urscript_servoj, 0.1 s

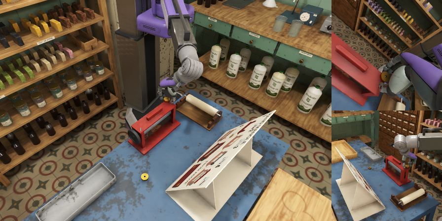R joints 50 84 171 -25 -109 134, 363 -501 145, 4 -2 -100, -99 12 -4, 37, tips 15 21 122, 24 74 123, 6 74 123, -8 32 78, -18 32 70. Torso joints 693. Base. Camera 747 -1151 852, -36 60 -72, 85 53 2
servoj([0.8724, 1.4730, 0.171, -0.4296, -1.9060, 2.3447])
rq_move(153)
set_thumb([0.015, 0.021, 0.122])
set_index([0.024, 0.074, 0.123])
set_middle([0.006, 0.074, 0.123])
set_ring([-0.008, 0.032, 0.078])
set_little([-0.018, 0.032, 0.070])
set_torso([0.693])
set_base([0.000, 0.000, 0.0000])

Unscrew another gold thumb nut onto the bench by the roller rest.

servoj([0.8845, 1.4746, 0.181, -0.3894, -1.9482, 2.4059])
set_index([0.023, 0.074, 0.123])
set_middle([0.006, 0.074, 0.122])
set_ring([-0.008, 0.032, 0.077])
set_base([0.000, 0.000, -0.0001])
